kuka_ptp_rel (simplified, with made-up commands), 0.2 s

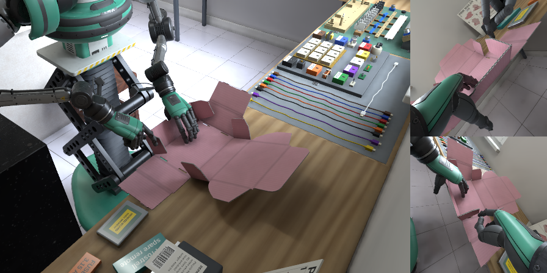R joints 1 69 -25 134 45 -50 16, 353 -181 839, -1 -1 -100, 79 61 -1, 0, tips 32 78 95, 29 111 121, 5 41 64, -10 37 59, -22 38 54. L joints -2 25 -47 119 -22 -56 40, 365 14 763, 24 -2 -97, -91 33 -23, 93, tips 15 7 125, 21 -101 126, 4 -101 125, -12 -101 121, -28 -100 105. Torso joints 278. Base. Camera 942 -649 1535, -43 61 -67, 81 59 2

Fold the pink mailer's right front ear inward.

R: PTP_REL {A1 -9.48, A2 10.19, A3 4.93, A4 -1.63, A5 0.72, A6 12.42, A7 3.44}
L: GRIP(78.2)
